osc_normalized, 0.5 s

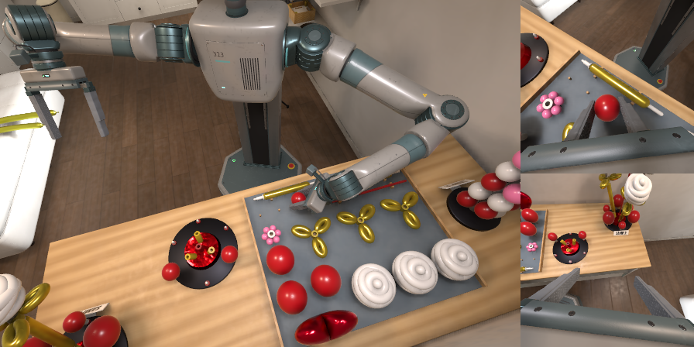R 474 -377 396, 49 9 -87, 17 -98 0, 128. L 436 243 52, -18 -47 -87, -94 35 0, 54. Base. Camera 832 218 882, -51 -13 -85, -16 99 -6

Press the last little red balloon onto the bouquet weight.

[0.000, 0.000, 0.000, 0.000, 0.000, 0.000, -1.00, 0.007, -0.006, 0.200, 0.000, 0.000, 0.000, 0.24, 0.000, 0.000, 0.000]
